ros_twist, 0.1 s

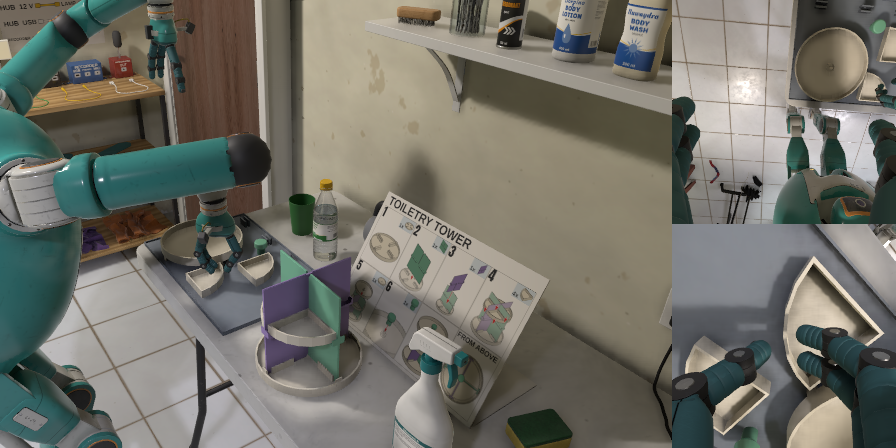R 420 -125 798, 1 -1 -100, -69 73 -2, 19, tips 0 -19 145, 12 17 147, -12 18 147. L 473 186 1164, 0 0 -100, 0 -100 0, 126, tips 0 75 145, 12 -74 147, -12 -74 147. Base. Camera -109 -1228 1571, 55 69 -48, 79 -61 2

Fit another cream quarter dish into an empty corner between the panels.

right_twist: {linear: {x: -0.001, y: -0.003, z: -0.075}, angular: {x: 0.00, y: 0.00, z: 0.00}}
right_gripper: {position: 0.000}
right_thumb: {thumb_x: 0.000, thumb_y: 0.000, thumb_z: 0.000}
right_index: {index_x: 0.000, index_y: 0.000, index_z: 0.000}
right_middle: {middle_x: 0.000, middle_y: -0.011, middle_z: -0.001}
left_twist: {linear: {x: 0.000, y: 0.000, z: 0.000}, angular: {x: 0.00, y: 0.00, z: 0.00}}
left_gripper: {position: 0.126}
left_thumb: {thumb_x: 0.000, thumb_y: 0.000, thumb_z: 0.000}
left_index: {index_x: 0.000, index_y: 0.000, index_z: 0.000}
left_middle: {middle_x: 0.000, middle_y: 0.000, middle_z: 0.000}
cmd_vel: {linear: {x: 0.000, y: 0.000}, angular: {z: 0.00}}
